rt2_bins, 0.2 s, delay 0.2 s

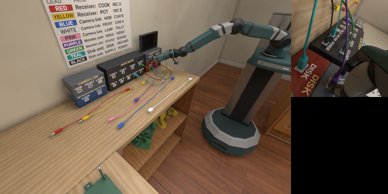R 593 -687 114, 3 -96 -27, 100 3 2, 5, tips 16 33 124, 16 61 125, 7 45 63. Base. Camera 1397 -24 540, -58 -53 -62, -68 74 0

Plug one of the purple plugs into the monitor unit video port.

0 128 128 128 128 128 128 231 128 119 130 127 138 130 128 128 128 128 128 128
